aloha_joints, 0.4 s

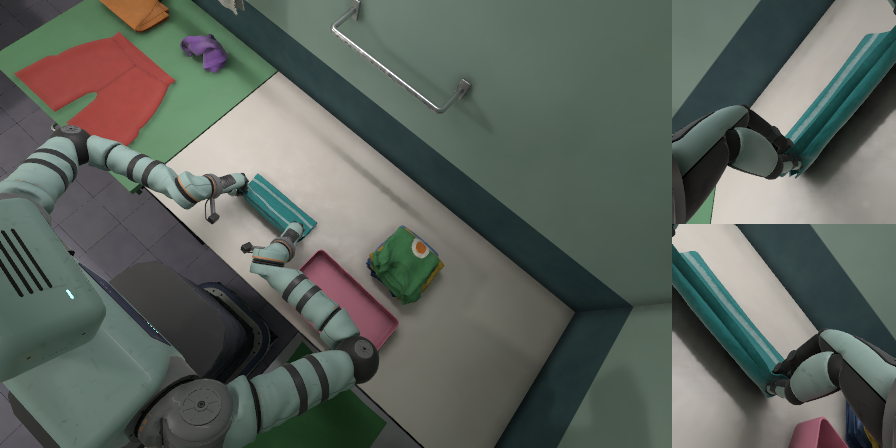R joints 64 45 -81 118 41 -91 117, 465 -71 47, 15 2 -99, 98 16 15, 0, tips 14 30 105, 18 40 105, 3 37 103. L joints 43 50 -59 123 36 -86 96, 465 130 48, 16 -3 -99, -98 15 -16, 0, tips 14 -30 105, 18 -42 105, 4 -38 104. Torso joints 225. Base. Camera 266 -272 1037, 29 13 -95, 65 -75 10
[0.753, 0.877, -1.033, 2.140, 0.627, -1.505, 1.683, 0.00, 0.014, -0.030, 0.105, 0.018, -0.042, 0.105, 0.004, -0.038, 0.104, 1.118, 0.783, -1.409, 2.067, 0.711, -1.583, 2.035, 0.00, 0.014, 0.030, 0.105, 0.018, 0.040, 0.105, 0.003, 0.037, 0.103, 0.225, 0.000, 0.000, 0.000]

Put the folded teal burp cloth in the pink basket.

[0.770, 0.902, -1.008, 2.171, 0.631, -1.492, 1.660, 0.00, 0.019, -0.067, 0.082, 0.014, -0.016, 0.089, 0.004, -0.029, 0.097, 1.134, 0.804, -1.381, 2.102, 0.709, -1.604, 2.031, 0.00, 0.018, 0.067, 0.084, 0.014, 0.016, 0.089, 0.005, 0.030, 0.098, 0.225, 0.000, 0.000, 0.000]
